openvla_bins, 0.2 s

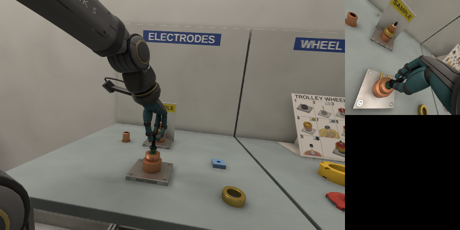R -49 58 419, -9 98 16, 56 -9 82, 9, tips 13 26 105, 21 47 106, 5 48 106. Base. Camera 1087, 9 -98 -17

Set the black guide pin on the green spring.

128 128 128 128 128 128 57 128 127 128 127 131 128 128 131 128 128 128 128
